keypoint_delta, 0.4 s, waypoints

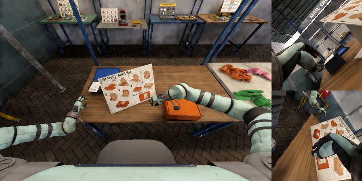R 126 546 306, -8 100 2, -97 -8 23, 6, tips 13 30 105, 18 49 105, 3 49 105. L -374 579 354, 6 60 80, -5 80 -60, 35, tips 13 -15 105, 18 -63 105, 3 -63 105. Base. Head 0 50. Camera 1496, 0 79 62, 100 0 0

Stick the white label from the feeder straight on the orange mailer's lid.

R501501500503499500494499502t500499500i500500500m500500500 L520535630476509492465504500t500500500i500499500 B500500500
